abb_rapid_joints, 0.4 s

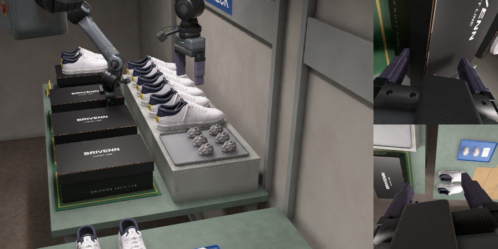R joints 2 117 -13 122 -66 17 122, 331 -489 522, 0 0 -100, 0 -100 0, 94. L joints 57 29 -119 65 -63 -48 -52, 422 419 127, 18 67 -72, 19 70 69, 94. Torso joints 770. Base. Camera -411 -1692 1004, 47 78 -42, 85 -52 0
T_ROB_R: MoveAbsJ [1.7,117.0,-13.5,121.7,-65.9,17.0,121.7], vmax, fine, tool0;
T_ROB_R: g_MoveTo 94.0;
T_ROB_L: MoveAbsJ [56.5,28.6,-119.1,65.0,-63.0,-47.9,-52.2], vmax, fine, tool0;
T_ROB_L: g_MoveTo 93.7;
Set_torso [769.6];
Set_base [0.0,0.0,0.0];

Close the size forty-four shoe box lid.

T_ROB_L: MoveAbsJ [55.9,28.0,-119.6,63.5,-61.5,-47.4,-53.2], vmax, fine, tool0;
T_ROB_L: g_MoveTo 93.6;
Set_base [0.0,-0.1,0.0];
